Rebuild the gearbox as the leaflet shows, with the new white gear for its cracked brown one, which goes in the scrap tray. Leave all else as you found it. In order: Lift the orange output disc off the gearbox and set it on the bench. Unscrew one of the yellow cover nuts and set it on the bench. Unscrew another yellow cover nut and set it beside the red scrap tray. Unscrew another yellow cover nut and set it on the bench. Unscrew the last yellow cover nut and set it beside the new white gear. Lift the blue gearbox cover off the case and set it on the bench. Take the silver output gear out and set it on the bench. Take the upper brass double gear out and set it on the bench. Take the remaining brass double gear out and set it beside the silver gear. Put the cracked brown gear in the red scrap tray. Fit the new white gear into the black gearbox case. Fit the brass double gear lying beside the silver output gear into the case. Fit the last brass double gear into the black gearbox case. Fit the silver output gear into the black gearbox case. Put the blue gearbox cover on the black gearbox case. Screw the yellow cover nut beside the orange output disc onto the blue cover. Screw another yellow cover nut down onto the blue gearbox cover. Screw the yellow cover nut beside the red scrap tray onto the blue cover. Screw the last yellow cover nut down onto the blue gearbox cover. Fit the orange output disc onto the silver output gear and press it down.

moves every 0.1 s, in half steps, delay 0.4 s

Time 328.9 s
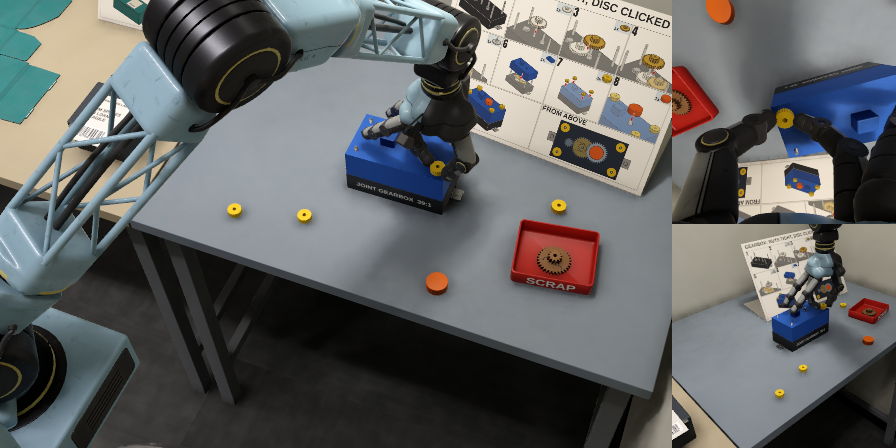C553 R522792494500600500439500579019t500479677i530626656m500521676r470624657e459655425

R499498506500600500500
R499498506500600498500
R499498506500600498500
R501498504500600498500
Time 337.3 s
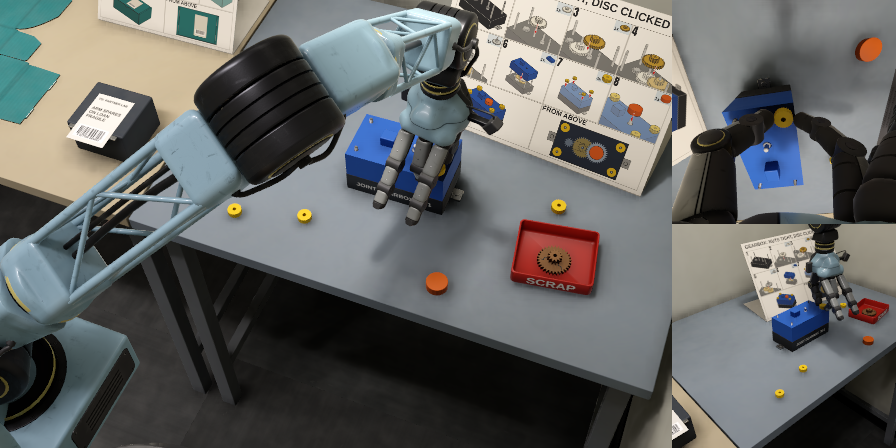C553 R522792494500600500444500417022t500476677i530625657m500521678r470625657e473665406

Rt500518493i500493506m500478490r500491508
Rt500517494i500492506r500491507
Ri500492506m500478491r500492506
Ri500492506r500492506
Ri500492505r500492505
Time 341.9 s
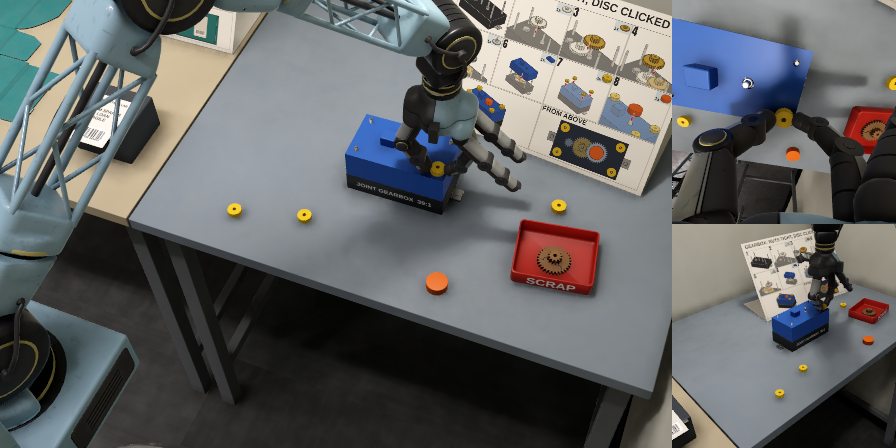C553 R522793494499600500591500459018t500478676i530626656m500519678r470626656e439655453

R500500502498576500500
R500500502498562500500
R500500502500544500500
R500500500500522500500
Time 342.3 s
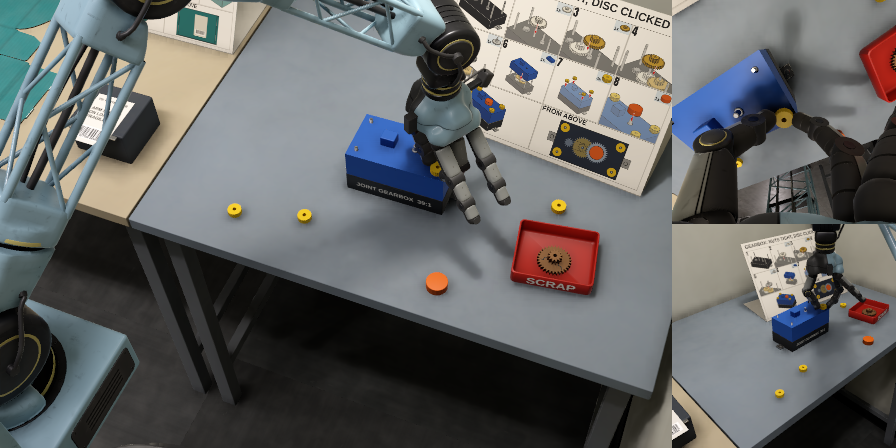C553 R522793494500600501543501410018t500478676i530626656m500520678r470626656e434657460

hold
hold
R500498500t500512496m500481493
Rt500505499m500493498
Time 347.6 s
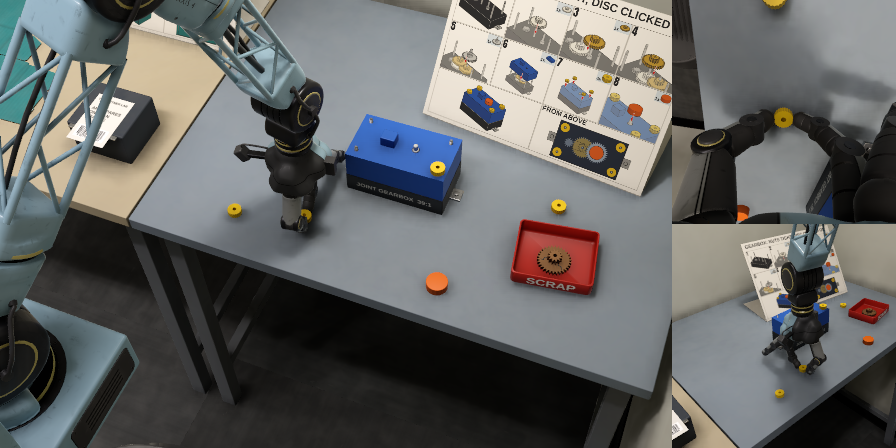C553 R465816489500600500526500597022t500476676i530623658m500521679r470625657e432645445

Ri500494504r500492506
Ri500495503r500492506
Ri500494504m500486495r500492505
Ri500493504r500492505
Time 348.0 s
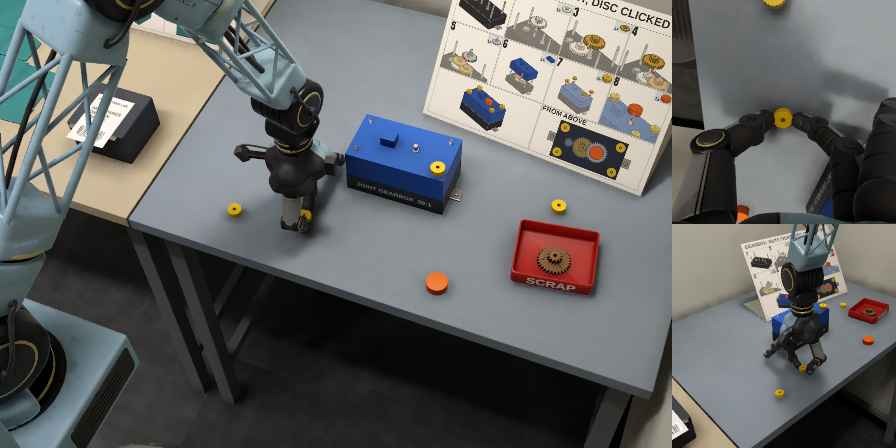C553 R465816489500600500526500597020t500476675i530614666m500519678r470618663e432645445

Ri500504497r500504497
Rr500506496
Ri500506496
Ri500506496r500506496
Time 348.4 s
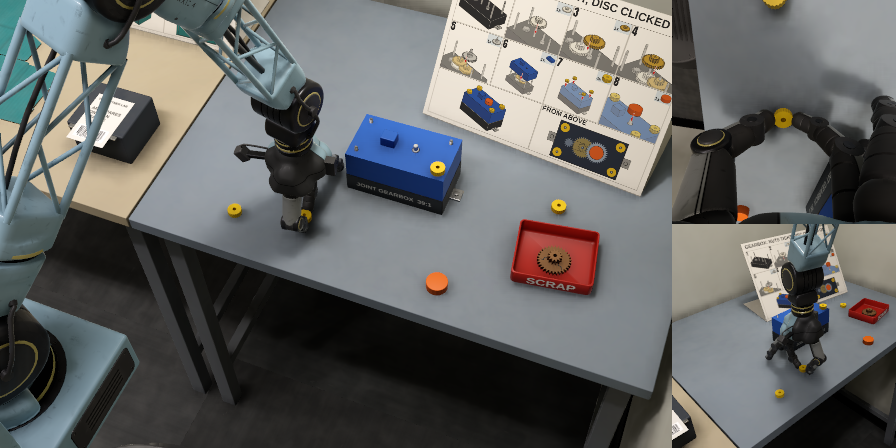C553 R465816489500600500526500597019t500477675i530607671m500519678r470608670e432645445

Ri500506496r500506495
Ri500506496r500506495
Ri500506495
hold
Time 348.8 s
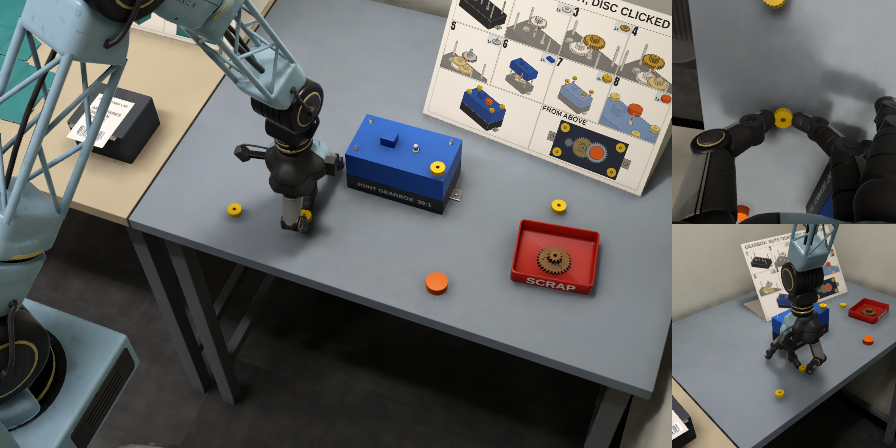C553 R465816489500600500526500597019t500477675i530612667m500519678r470614666e432645445

hold
hold
R500490500i500507494r500506495
R500474500500494500500
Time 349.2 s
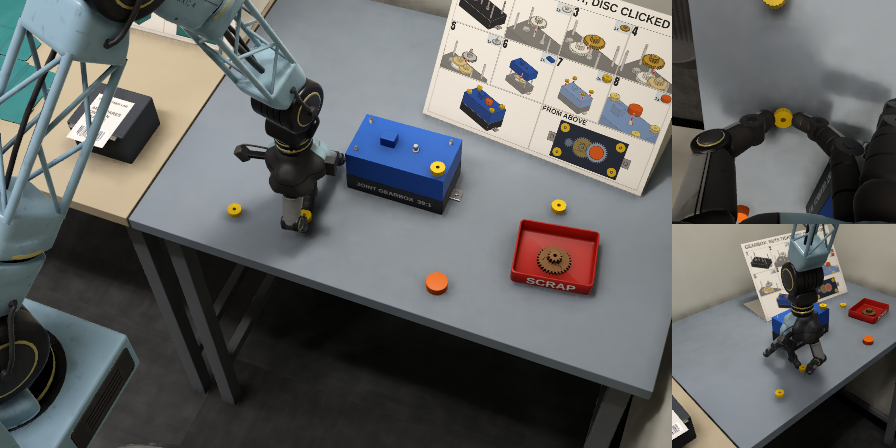C553 R465816489500600500526500597019t500477675i530618663m500519678r470620661e432645445

R501450502500458500500
R505432505500422500500i500507493
R510426509500406500500i500507494r500501499
R515428514500404502500
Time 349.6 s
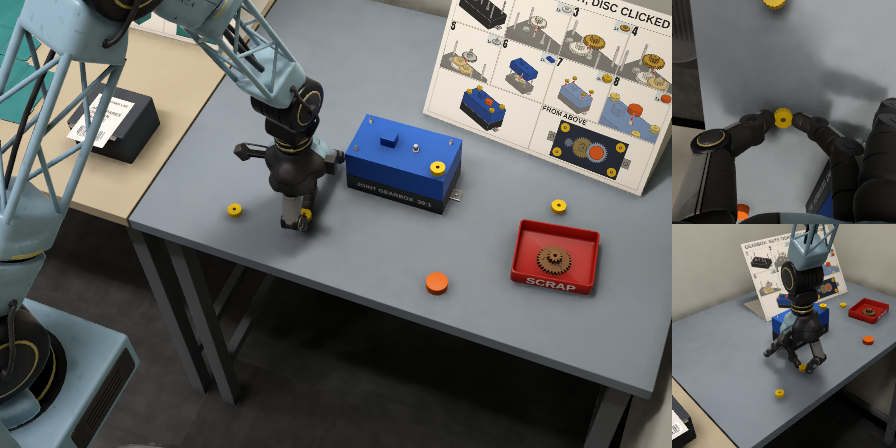C553 R465813489500600500524500597019t500477675i530619662m500519678r470624658e431643444

R519434523500406502500
R526438529500406500500
R529444534500406500500
R534450539500408502500
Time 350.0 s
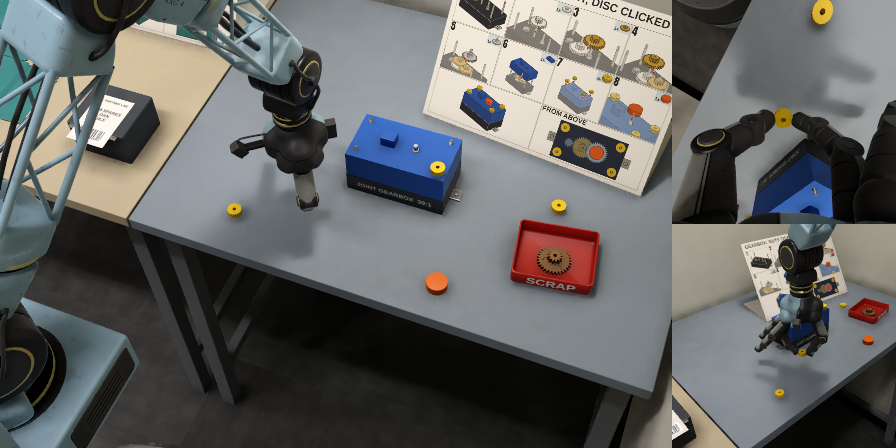C553 R467798491500600500461500592019t500477675i530623658m500519678r470626656e431637431

R539456542500408502500
R542464547500408500500
R544470549500408500500
R545478552500406500500
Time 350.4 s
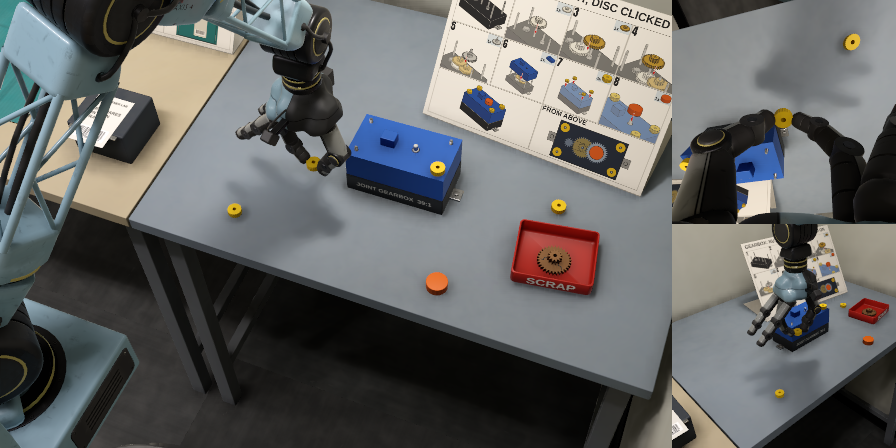C553 R473786498500600500411500546019t500477675i530625657m500519678r470626656e436637423

R549486553500406500500
R547494554500410500500
R547502554500412500500
R542516549502410500500
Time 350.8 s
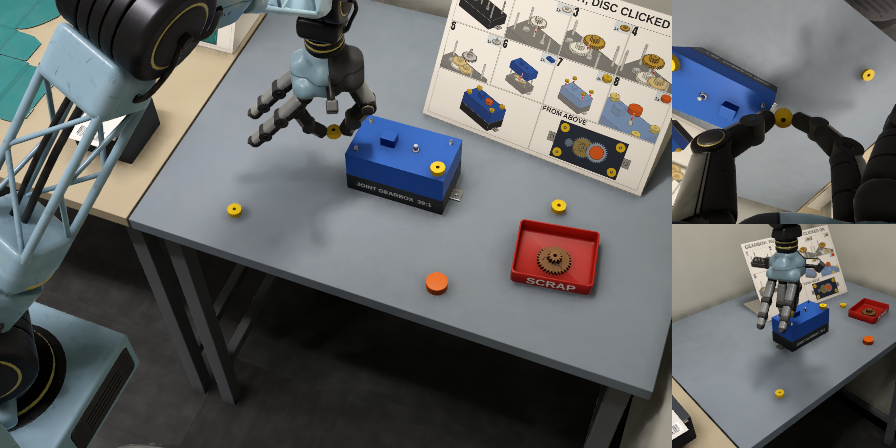C553 R482779509500600500403500477019t500477675i530625657m500519678r470626656e447643421

R537530542502412499500
R525532526502438499500e546554505
R509522512500474498500e530534497
R501510502
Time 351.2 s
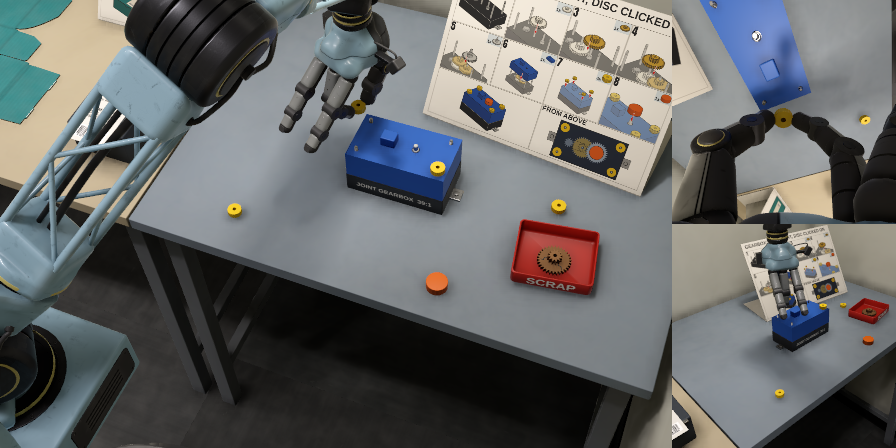C553 R492779520499600499439499421019t500477675i530625657m500519678r470626656e460656423

hold
R498502500
hold
hold
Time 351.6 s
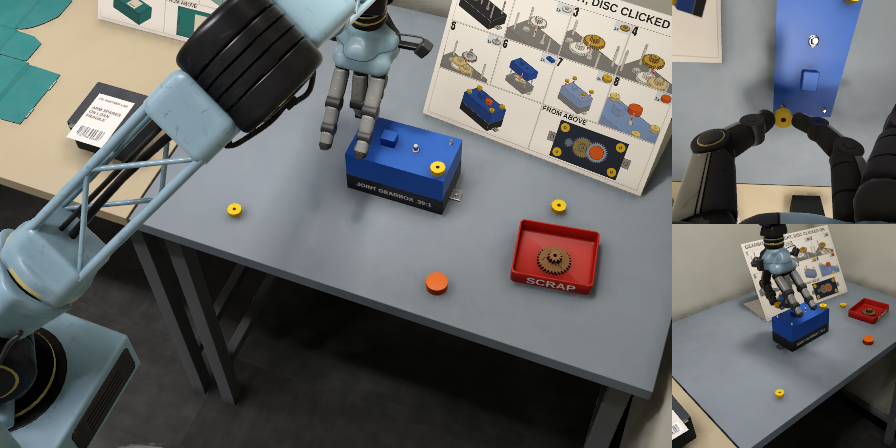C553 R496784523500600500463500407019t500477675i530625657m500519678r470626656e467664423

R500502500
R498504501
R498506501
R498510501
R498512500
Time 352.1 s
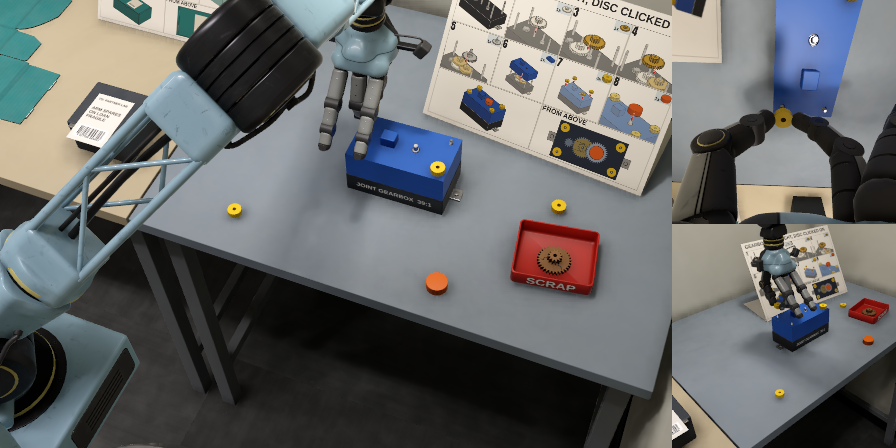C553 R496784523500600500463500407019t500477675i530625657m500519678r470626656e467664423

R498512500
R500510500
R500510500
R500510500
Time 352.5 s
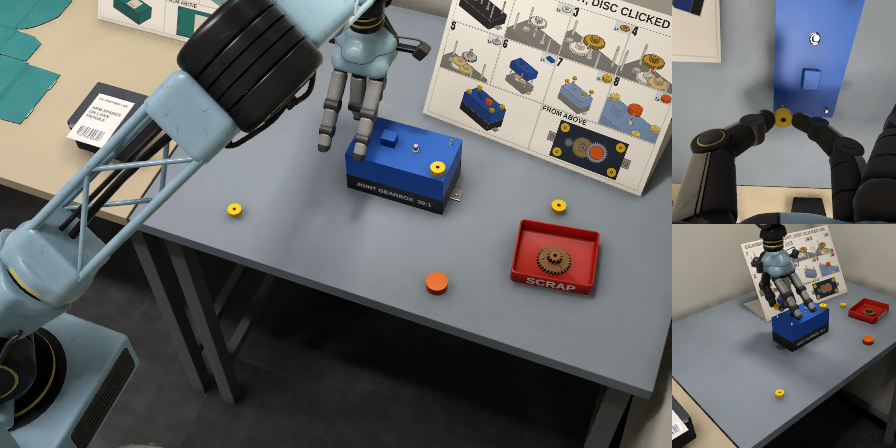C553 R495786524500600500462500407019t500477675i530625657m500519678r470626656e467665424

R498510500
R500508500
R500506500
R500504500
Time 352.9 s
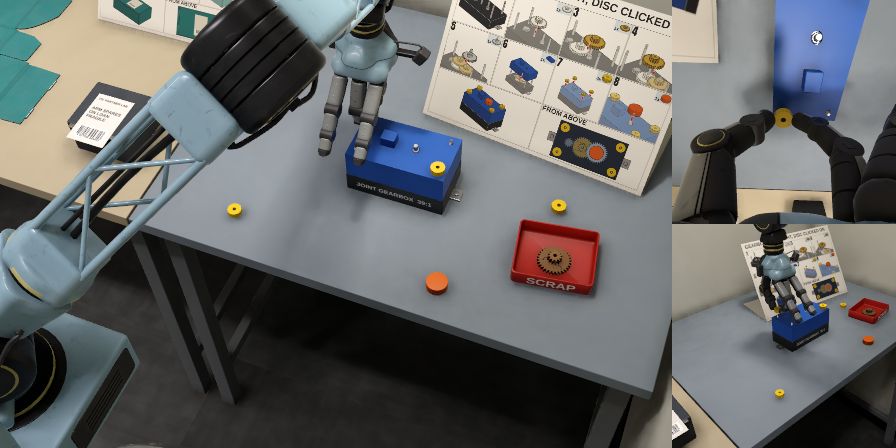C553 R495788524500600500462500407019t500477675i530625657m500519678r470626656e468666424

hold
R500502500
R500504500
hold
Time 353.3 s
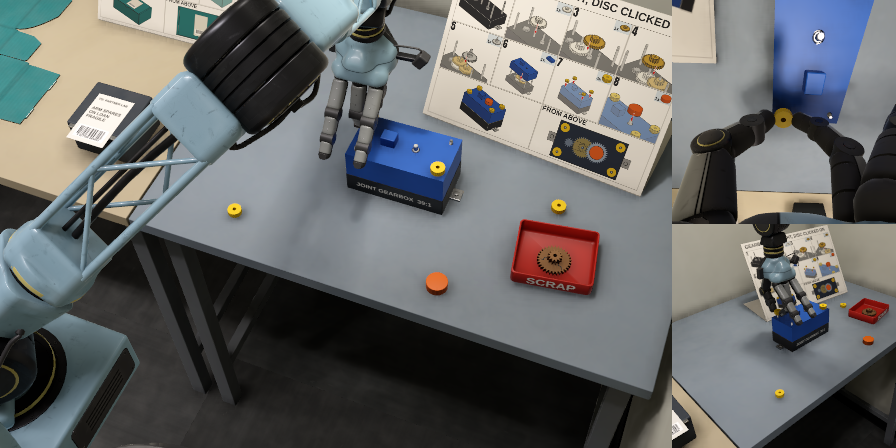C553 R495790524500600500462500407019t500477675i530625657m500519678r470626656e468666425

R500504500
R500506500
R500506500
R500504498
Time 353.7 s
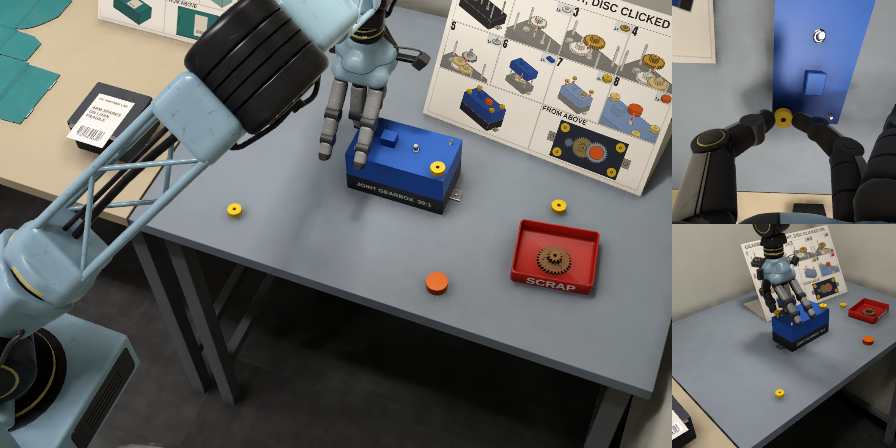C553 R495791524500600500462500407019t500477675i530625657m500519678r470626656e469667425

R500502498
hold
hold
R500502498500538500500
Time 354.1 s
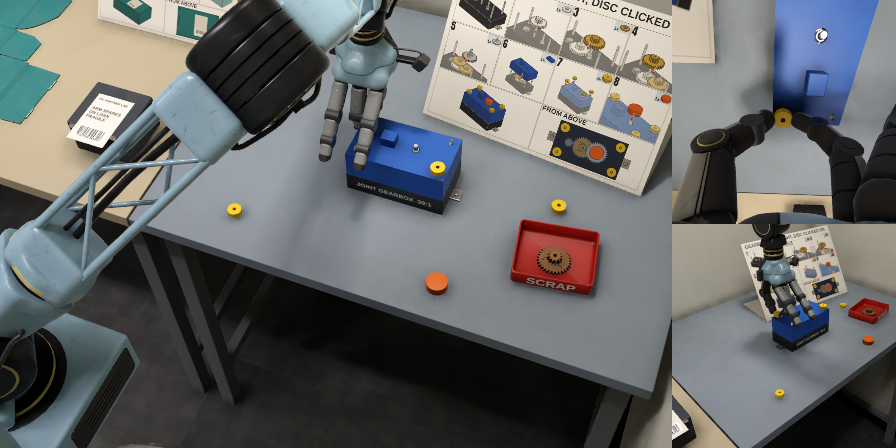C553 R495792524500600500462500407019t500477676i530625657m500519678r470626656e469667425

R498502500500574500500
R498502500500592500500
R498502500500594500500
R500502500500596500500
R500502500500596500500
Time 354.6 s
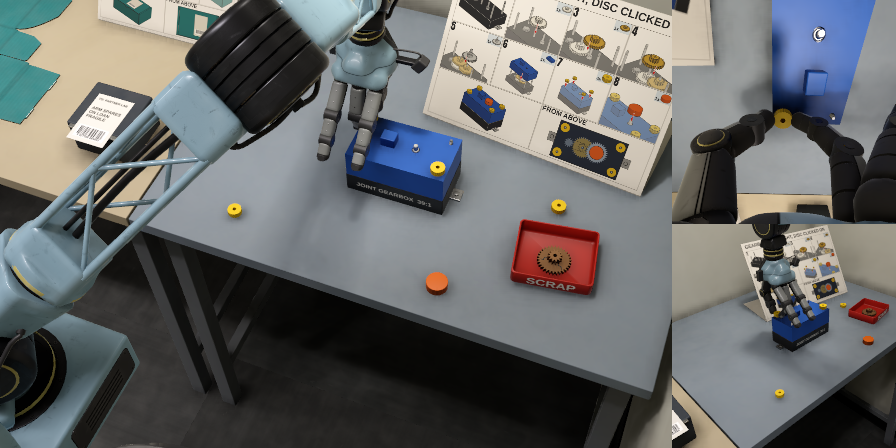C553 R495792524500600500446500416019t500476676i530625657m500519677r470626656e466665427

R500500500500596500500
R500502500500596500500e472484524
R500502500500596500500
R500500500500596500500
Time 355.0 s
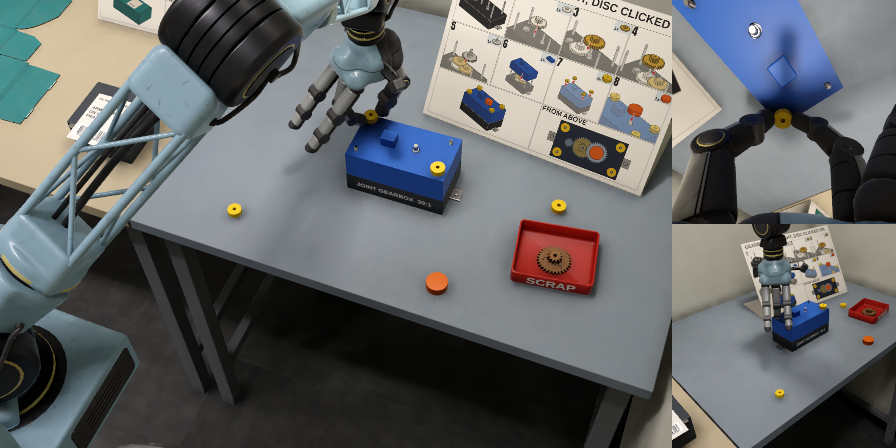C553 R495792524500600500405500470019t500476676i530625657m500519677r470626656e460660433

R500500500500598500500
R500502500498598500500
R500500500498598500500
R500500500500600498500
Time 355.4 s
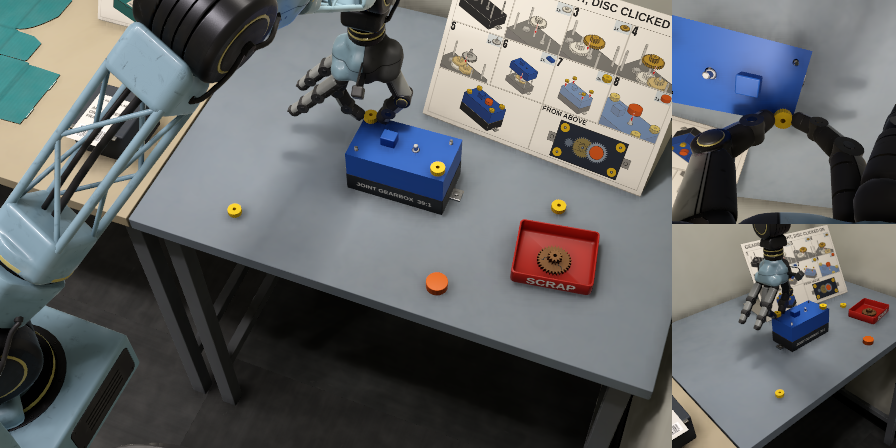C553 R495792524499600500408499539019t500477676i530625657m500519677r470626656e453657438

R500500500500600498500
R500500500500598500500
R500500500500598500500
R500500500500598500500
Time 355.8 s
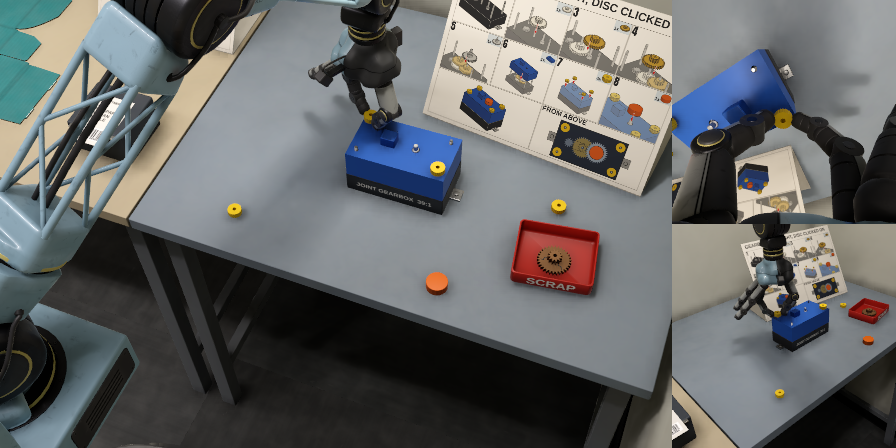C553 R495792524499600500458500591019t500477676i530625657m500519677r470626656e446654445

R500500500498598500500
R500500500498598500500
R500500500500598500500e472500524
R500500500500598500500
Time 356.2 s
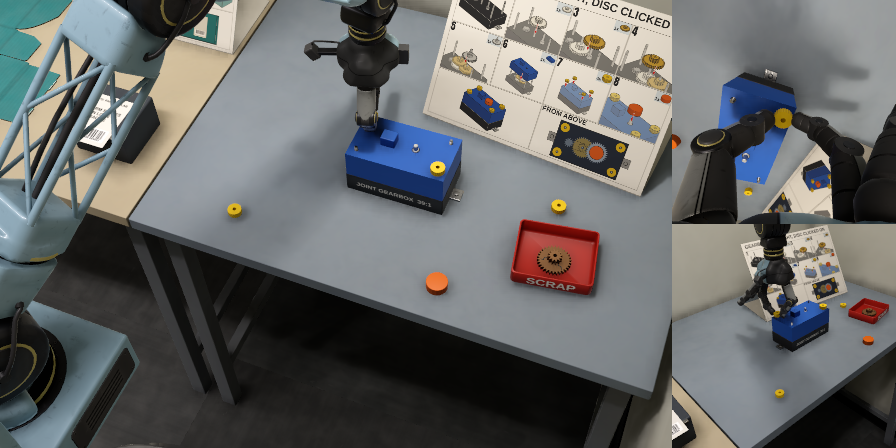C553 R495792524500600501531500595019t500477676i530625657m500519678r470626656e439653451

R500500500500598500500
R500500500500598500500
R500500500500598500500
R498500500498598500500
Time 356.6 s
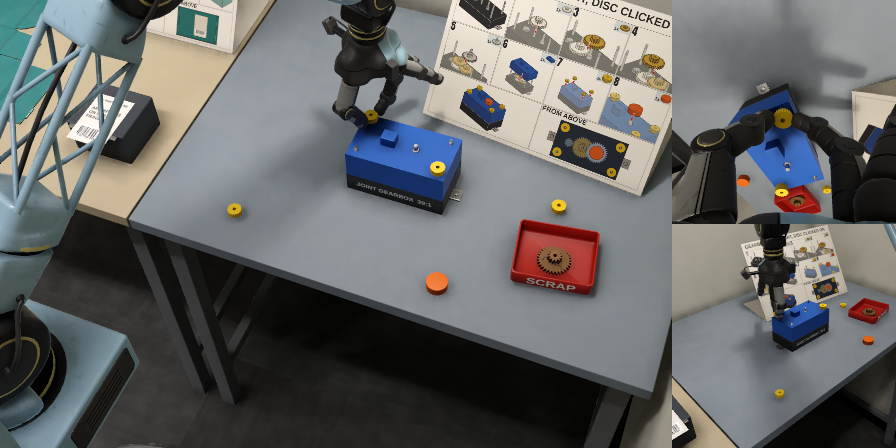C553 R496792524500600500587500550019t500477676i530625657m500519678r470626656e432653457

R498500500498598500500
R498500500500598500500
R498500500500598500500
R498500500498600500500
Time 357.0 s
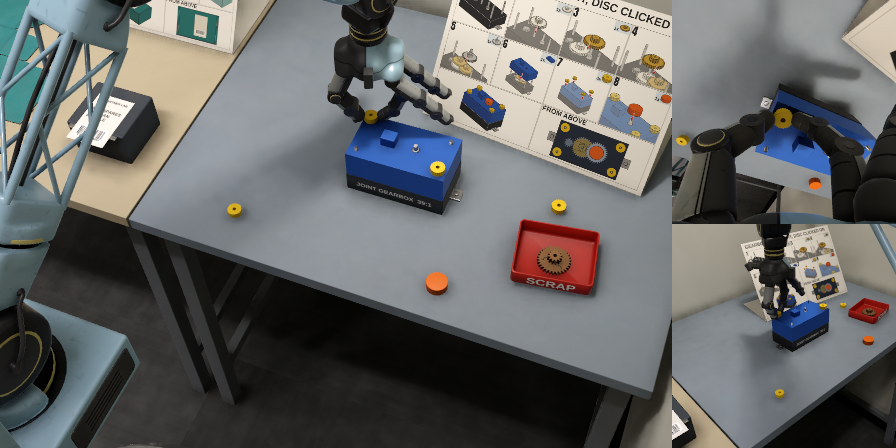C553 R496792524499600500598501478019t500477676i530625657m500519678r470626656e425654463

R498500500498598500500
R498500500500596500500
R498500500500594500500
R498500500498594500500
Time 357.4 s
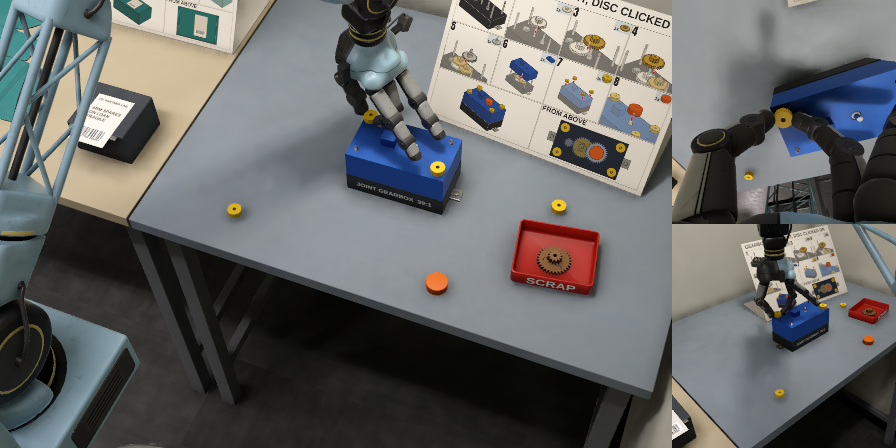C553 R496792524499600500557501418019t500477676i530625657m500519678r470626656e418656470

R498500500498594500500
R498500501500594500500
R498500501500594500500
R498500500500576500500
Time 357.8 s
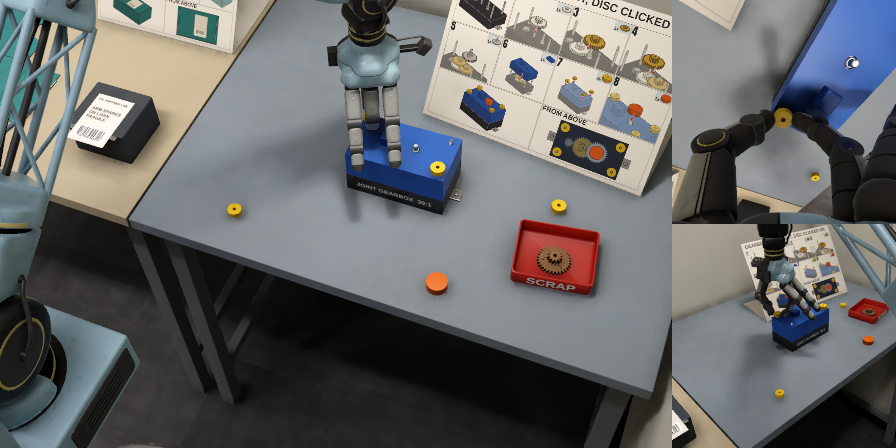C553 R495792524499600500489500401019t500477676i530625657m500519678r470626656e411659476

R498500500500538500500
R498498500500510500500
hold
hold
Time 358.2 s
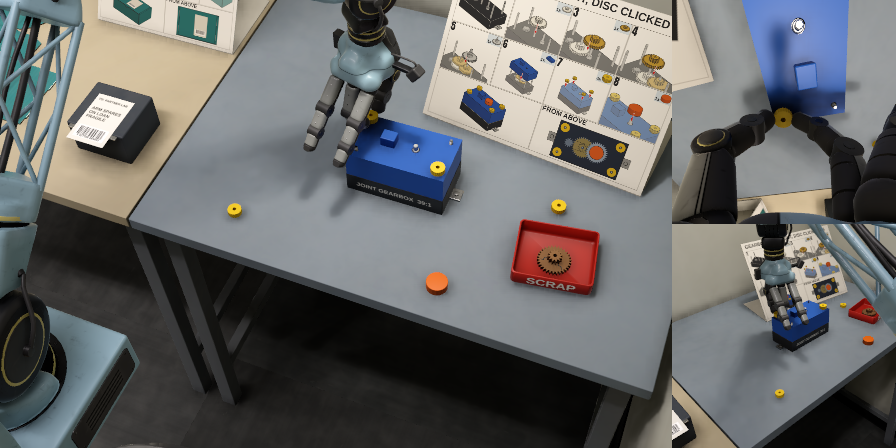C553 R495792524500600500428500431019t500477676i530625657m500519678r470626656e405663482

R500500500500512500500t500505498i500501499m500492497
R500500502500524500500t500501500i500501500m500499500
R498498501500524500500t500499500m500501500e481516518
R498498500500510500500
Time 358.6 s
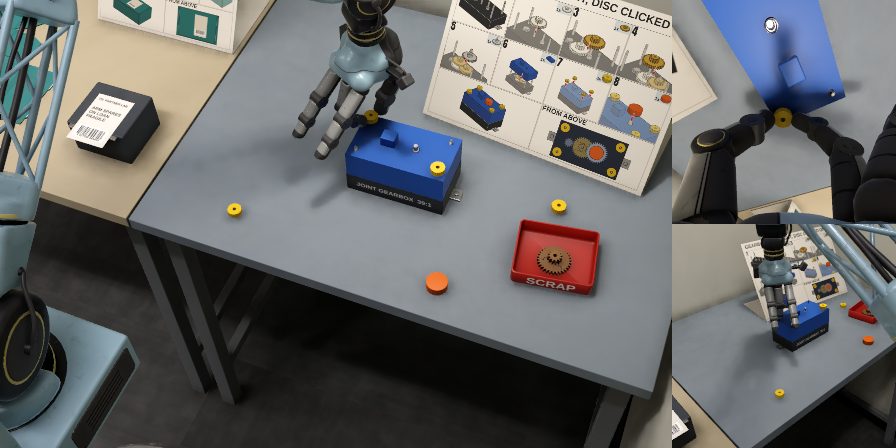C553 R495792524500600500421500439019t500477676i530625657m500519678r470626656e405664482

R500500500498470500500t500499500i500501499m500501500
R502500499500428500500
R502500499500412500500t500496500m500504500
R500500498500414500500t500495500m500506500r500499501
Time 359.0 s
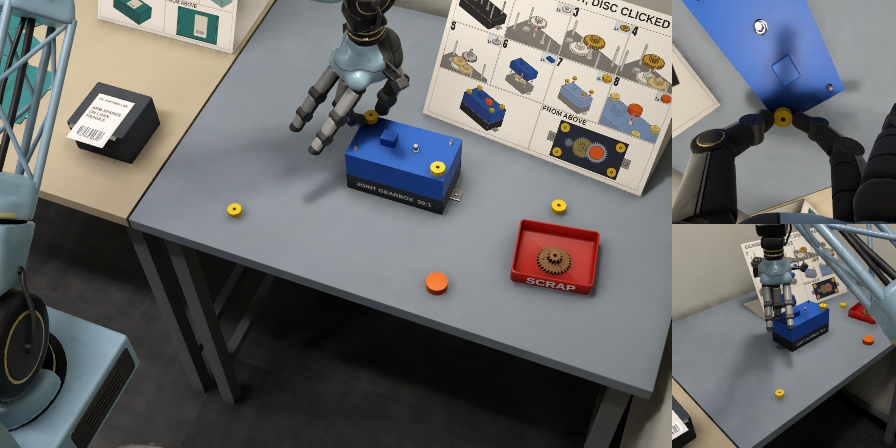C553 R495792524500600500413500451022t500475676i530624658m500520678r470626656e402666485

R500498500500418500500m500506500
R502496499500416500500t500499500m500504500
R500492500502410500500
R500490500502404500500
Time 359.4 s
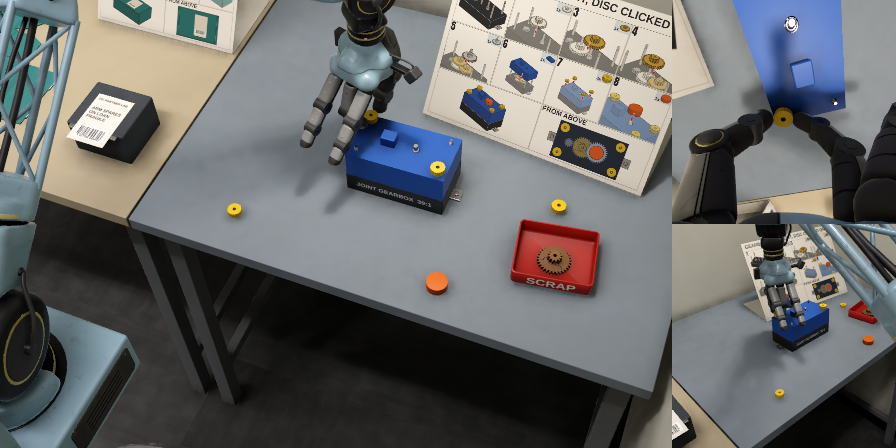C553 R495792524500600500447500415026t500473676i530623658m500522678r470626656e407662480

R502494499500402500500
R502498500500404500500i500502498
R500500500500404500500
R500498500500404500500
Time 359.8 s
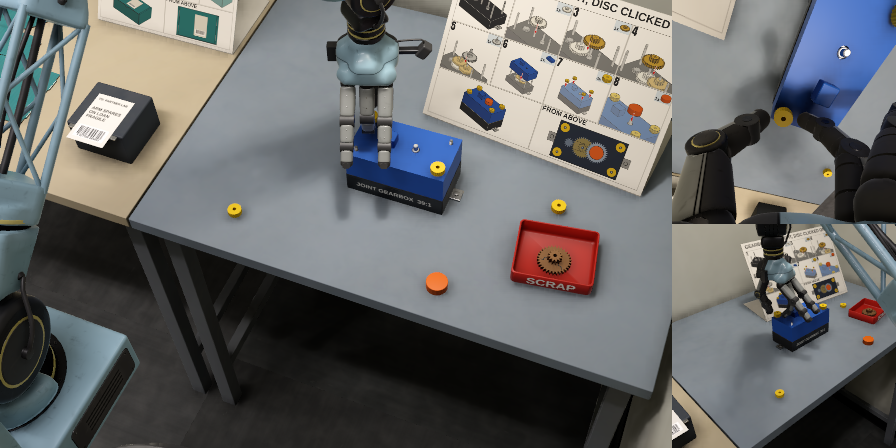C553 R495791524500600500510500401034t500470676i530623658m500527678r470625656e413657474

R500500500500404500500
R500506500500404500500i500503497
R500510500501404502500
R500506500501404502500e543496467
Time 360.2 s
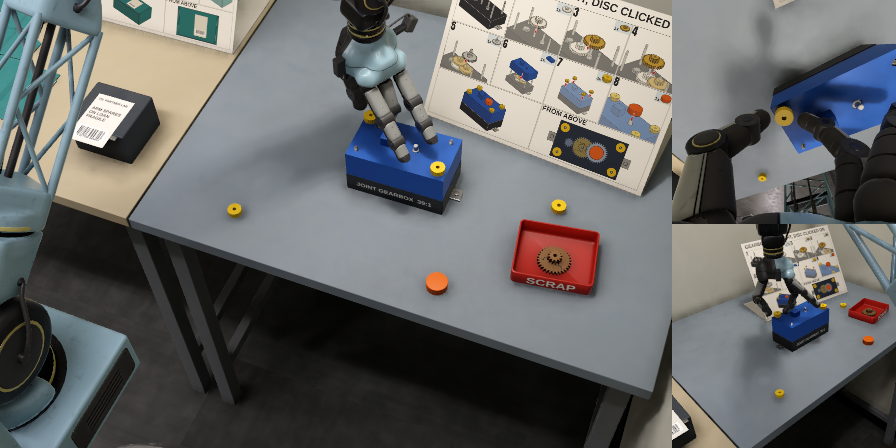C553 R495790524500600500574500433033t500471676i530623659m500527678r470625656e419655467

R502502500500404500500
R500498500500402500500
R498498501500402500500
R500500500500404500500
